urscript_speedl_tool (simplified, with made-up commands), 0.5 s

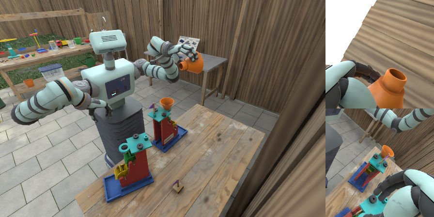R -269 406 498, -8 100 4, 75 3 66, 34, tips 13 16 104, 20 63 105, 6 62 105. L 103 219 602, 66 59 -46, -30 77 56, 59, tips 13 -3 105, 20 -71 105, 6 -77 105. Base. Camera 867, -2 59 81, 100 3 0

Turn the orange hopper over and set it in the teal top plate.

right: speedl(in_tool([0.000, -0.001, 0.001, 0.00, 0.00, 0.00]), a=5)
right: rq_move(148)
right: set_thumb([0.000, 0.000, 0.000])
right: set_index([0.000, 0.000, 0.000])
right: set_middle([0.000, 0.000, 0.000])
left: speedl(in_tool([0.001, 0.000, 0.000, 0.00, 0.00, 0.00]), a=5)
left: rq_move(115)
left: set_thumb([0.000, 0.000, 0.000])
left: set_index([0.000, 0.000, 0.000])
left: set_middle([0.000, 0.000, 0.000])
set_base([-0.109, -0.260, 0.001])
